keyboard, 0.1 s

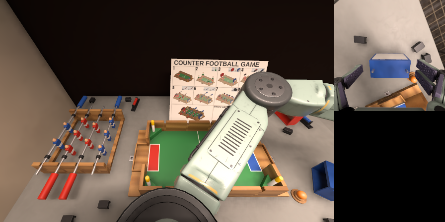R 570 466 155, -1 100 0, -52 0 -85, 120. Base. Head 0 46. Camera 547, 0 72 69, 100 0 0

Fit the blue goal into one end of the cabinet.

> d1 f7 s1
